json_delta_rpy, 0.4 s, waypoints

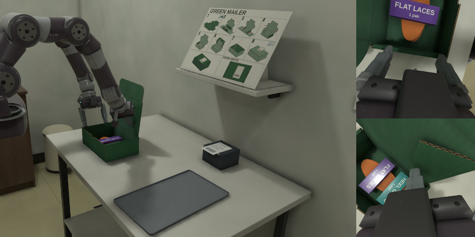R 569 -66 143, 56 33 -76, 73 -64 25, 0. L 493 135 90, 0 -46 -89, -100 0 0, 94. Base. Camera -78 -1215 632, 59 74 -33, 79 -61 5

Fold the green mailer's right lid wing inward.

{"right": {"position": {"x": -35.2, "y": -57.2, "z": 0.4}, "rotation": {"roll": 4.3, "pitch": 6.8, "yaw": 3.8}}, "left": {"position": {"x": -0.7, "y": -0.7, "z": -7.7}, "rotation": {"roll": 0.7, "pitch": -0.4, "yaw": 0.1}}, "base": {"forward": 0.0, "left": 0.1, "turn_left": 0.0}}
